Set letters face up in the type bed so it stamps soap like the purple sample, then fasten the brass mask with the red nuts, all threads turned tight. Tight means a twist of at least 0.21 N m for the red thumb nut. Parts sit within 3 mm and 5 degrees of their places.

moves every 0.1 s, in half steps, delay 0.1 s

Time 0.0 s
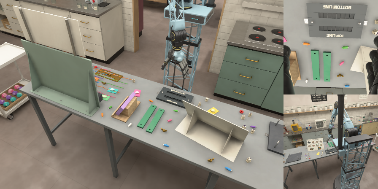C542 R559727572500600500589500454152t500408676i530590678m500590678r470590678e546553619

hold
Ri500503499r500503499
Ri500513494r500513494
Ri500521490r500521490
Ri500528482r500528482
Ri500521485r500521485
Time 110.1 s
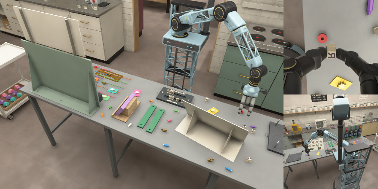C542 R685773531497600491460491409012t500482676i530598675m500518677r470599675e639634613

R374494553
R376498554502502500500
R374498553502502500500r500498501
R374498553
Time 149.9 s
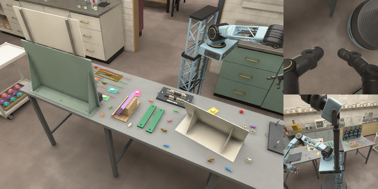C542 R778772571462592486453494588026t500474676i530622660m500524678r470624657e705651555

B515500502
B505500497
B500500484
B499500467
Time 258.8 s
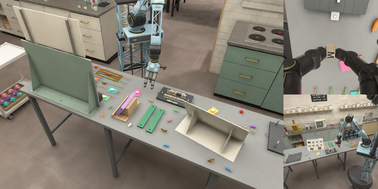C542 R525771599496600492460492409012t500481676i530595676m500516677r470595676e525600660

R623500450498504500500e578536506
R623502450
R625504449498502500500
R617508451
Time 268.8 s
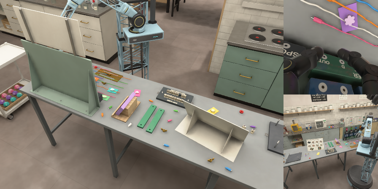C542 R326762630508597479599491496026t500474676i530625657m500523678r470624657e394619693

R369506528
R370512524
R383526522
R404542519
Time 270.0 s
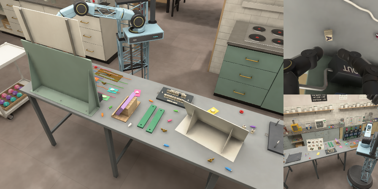C542 R283775639507597479600492495026t500474676i530625657m500523678r470624657e373655696

hold
R502500498
hold
R502498500
hold
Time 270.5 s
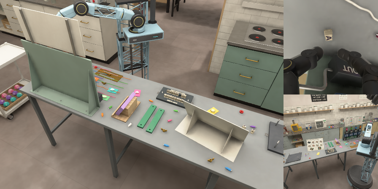C542 R283775639507597479600492495026t500474676i530625657m500523678r470624657e373655695

hold
R502524500500502500500
R500548502
R500558502500502498500
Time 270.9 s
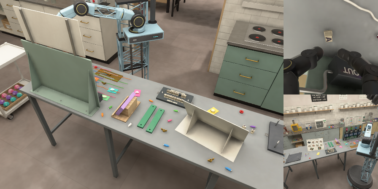C542 R283778639507597479599492494026t500474676i530625657m500523678r470624657e373656695

R500550500
R502536500
R502528500
R500518500
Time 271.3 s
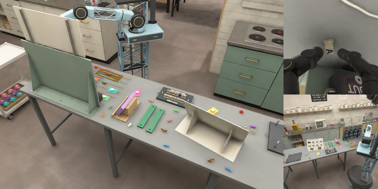C542 R283787639508597479599491494026t500474676i530625657m500523678r470624657e371663695

R500512500
hold
hold
hold
Rt500504500m500497500
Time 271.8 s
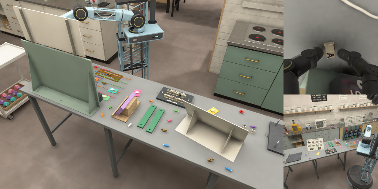C542 R283790639507597479599491494026t500474676i530625657m500523678r470624657e370665695

Rt500505500m500496500
Rt500505500m500496500
Rt500505500m500496500
Rt500505500m500496500
Rt500505500m500496500
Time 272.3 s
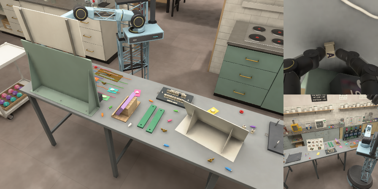C542 R283790639507597479599491494017t500479676i530625657m500519678r470624657e370665695

Rt500501500m500499500
Rt500503499i500499501m500495498r500498502
Rt500505497i500495504m500490496r500493506
Rt500507497i500491508m500488495
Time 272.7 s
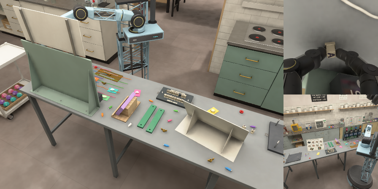C542 R283790639507597479599491494014t500480676i530625657m500518678r470624657e370665695

Rr500493506
Rt500507497i500492506m500489496r500492506
Ri500492506r500492506
Ri500492506r500492506
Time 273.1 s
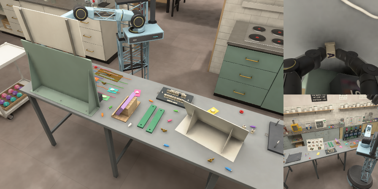C542 R283790639507597479599491494012t500481675i530616665m500517677r470616664e370665695

Rt500507498i500492505r500492505
R502490500
R502476500i500498501r500498501
R509454498i500496502r500497502
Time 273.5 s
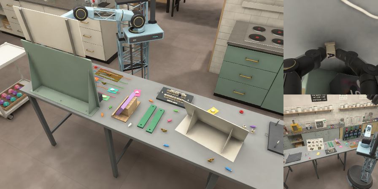C542 R283789639507597479599491494012t500481675i530606671m500517677r470606671e371665695

R526434495i500495503r500496502
R553428489e535406497
R587442484500500500500e547392492
R613460477r500497501
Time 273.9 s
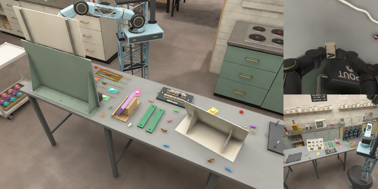C542 R289777638507597479599492494012t500481676i530602674m500517677r470602673e375651695

R624476473
R630488474r500496502
R632496473r500496502
R631498472
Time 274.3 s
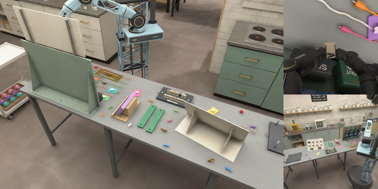C542 R314771633506597478599492493012t500481676i530600674m500517677r470599675e387630693

R630498474
R631500472e554448477
R631500472
R631498472
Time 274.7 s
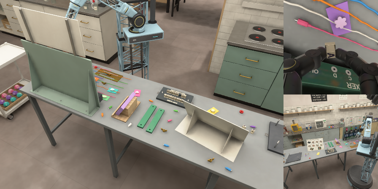C542 R342771627506597478599492493012t500481676i530600674m500517677r470596676e398617690

R630498474
R632500475
R632500473
R631500472
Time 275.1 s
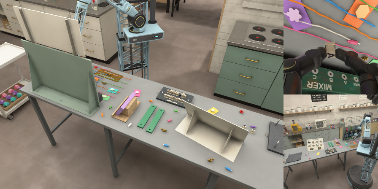C542 R371771621506597478599492493012t500481676i530600674m500517677r470596676e409608685

R631498472e561474464
R631498472
R631500472
R629500472
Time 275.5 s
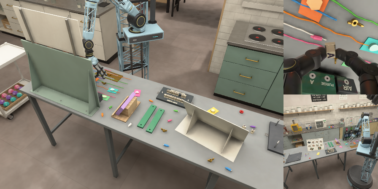C542 R399771615507597478599492494012t500481676i530600674m500517677r470596676e422602678

R631500472
R631498472
R630498474
R624500475500502498500
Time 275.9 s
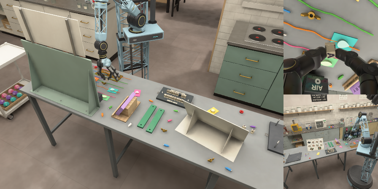C542 R427771609507597478599492494012t500481676i530600674m500517677r470596676e436598670

R616500475500508498500
R605500477500514500500
R590500482500522500500
R564500487500522500500
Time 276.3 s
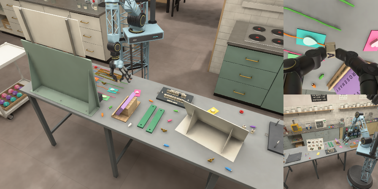C542 R452771604506597478599491488012t500481676i530600674m500517677r470596676e453596662

R529498496500512500500
hold
hold
hold
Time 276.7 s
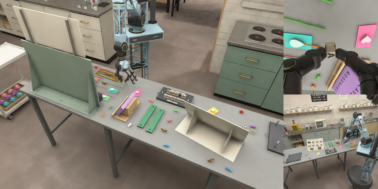C542 R460771602503597478597491478012t500481676i530600674m500517677r470596676e462596660

R526500493500512500500
R550500488500524500500e565500483
R560500486500528500500e581500482
R558500488500528500500e584500487
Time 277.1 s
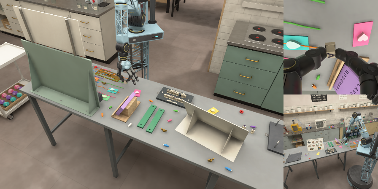C542 R465771601502597477595491469012t500481676i530600674m500517677r470596676e468595658

R553500489500528502500e584502489
R553500489500526502500
R558500488500528500500
R557500490500526500500
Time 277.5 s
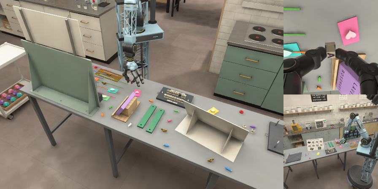C542 R477771598497597477587491451012t500481676i530600674m500517677r470596676e484596656

R549500490502524502500
R545500489502522502500
R549500490500522500500
R547500492500522500500
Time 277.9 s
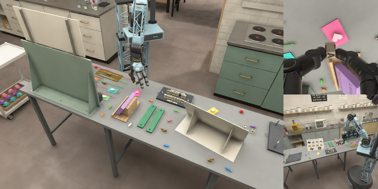C542 R488771596493597479576492436012t500481676i530600674m500517677r470596676e503597655

R545498489500524502500
R552500488500524502500
R557500490500526500500
R558500488500528500500
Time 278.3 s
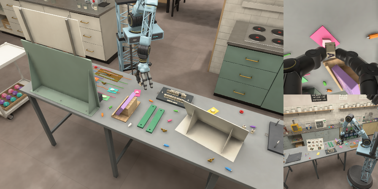C542 R498771594489597480564492423012t500481676i530600674m500517677r470596676e521600658

R563500485500530502500e594528522
R571500484500532502500
R577500484500538500500e590536527
R584500481500542500500e590542529
